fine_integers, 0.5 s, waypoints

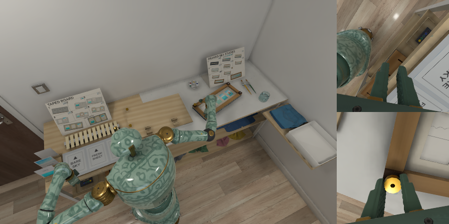R 60 -719 61, -1 0 -100, 29 -96 0, 23. L 342 328 146, 0 0 -100, 100 2 0, 14. Base. Camera -324 152 1382, 40 -41 -82, -73 -69 -1
6047,-71886,6083,-31075,-4612,90,2338,34203,32786,14642,-21950,-22466,-75,1388,0,0,0

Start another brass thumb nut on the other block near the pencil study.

6261,-72036,6152,-31156,-4578,57,3838,34258,32788,14631,-21948,-22465,-77,1388,6,7,1
